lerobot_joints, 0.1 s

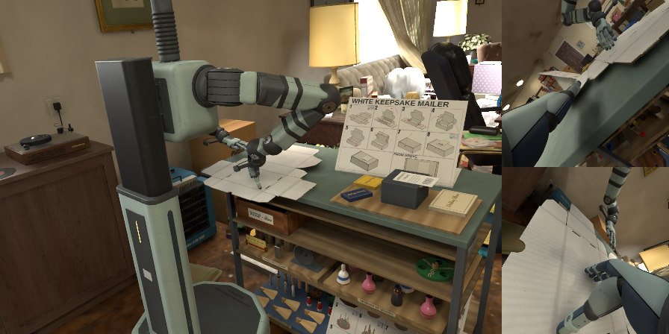R joints 80 37 33 132 -27 49 -120, 312 -66 733, 17 1 -99, 57 81 11, 81, tips 10 -12 102, 18 88 105, 3 90 105, -11 90 102. L joints 63 32 48 31 -46 -65 -86, 523 224 715, 4 -40 -92, -9 91 -40, 24, tips 47 -87 62, 22 -118 85, 3 -129 86, -15 -122 82. Torso joints 701. Base. Camera -658 -971 1283, 68 65 -35, 66 -74 -9
{"right_j1.pos": 79.7, "right_j2.pos": 37.3, "right_j3.pos": 32.8, "right_j4.pos": 131.6, "right_j5.pos": -27.4, "right_j6.pos": 49.0, "right_j7.pos": -120.3, "right_grip.pos": 100, "right_thumb_x.pos": 10.1, "right_thumb_y.pos": -12.3, "right_thumb_z.pos": 102.4, "right_index_x.pos": 17.7, "right_index_y.pos": 88.3, "right_index_z.pos": 104.5, "right_middle_x.pos": 3.1, "right_middle_y.pos": 90.0, "right_middle_z.pos": 105.2, "right_ring_x.pos": -10.5, "right_ring_y.pos": 89.9, "right_ring_z.pos": 102.2, "left_j1.pos": 63.0, "left_j2.pos": 32.4, "left_j3.pos": 47.6, "left_j4.pos": 31.1, "left_j5.pos": -46.2, "left_j6.pos": -64.9, "left_j7.pos": -85.8, "left_grip.pos": 29, "left_thumb_x.pos": 46.8, "left_thumb_y.pos": -86.9, "left_thumb_z.pos": 62.4, "left_index_x.pos": 22.0, "left_index_y.pos": -117.7, "left_index_z.pos": 85.0, "left_middle_x.pos": 3.3, "left_middle_y.pos": -128.6, "left_middle_z.pos": 85.8, "left_ring_x.pos": -15.0, "left_ring_y.pos": -121.9, "left_ring_z.pos": 81.9, "t1.pos": 701.4, "forward.pos": 0.0, "left.pos": 0.0, "turn_left.pos": 0.0}

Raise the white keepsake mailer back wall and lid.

{"right_j1.pos": 71.9, "right_j2.pos": 38.1, "right_j3.pos": 32.5, "right_j4.pos": 130.8, "right_j5.pos": -43.7, "right_j6.pos": 49.1, "right_j7.pos": -139.0, "right_grip.pos": 100, "right_thumb_x.pos": 13.7, "right_thumb_y.pos": -9.3, "right_thumb_z.pos": 103.4, "right_index_x.pos": 17.8, "right_index_y.pos": 89.0, "right_index_z.pos": 104.3, "right_middle_x.pos": 3.5, "right_middle_y.pos": 90.0, "right_middle_z.pos": 105.4, "right_ring_x.pos": -10.6, "right_ring_y.pos": 89.9, "right_ring_z.pos": 102.2, "left_j1.pos": 63.0, "left_j2.pos": 32.3, "left_j3.pos": 47.7, "left_j4.pos": 31.0, "left_j5.pos": -46.0, "left_j6.pos": -64.9, "left_j7.pos": -85.9, "left_grip.pos": 30, "left_thumb_x.pos": 46.9, "left_thumb_y.pos": -86.9, "left_thumb_z.pos": 62.3, "left_index_x.pos": 22.4, "left_index_y.pos": -119.6, "left_index_z.pos": 81.8, "left_middle_x.pos": 3.4, "left_middle_y.pos": -128.7, "left_middle_z.pos": 85.8, "left_ring_x.pos": -14.4, "left_ring_y.pos": -121.1, "left_ring_z.pos": 82.4, "t1.pos": 701.0, "forward.pos": -0.1, "left.pos": 0.0, "turn_left.pos": 0.0}
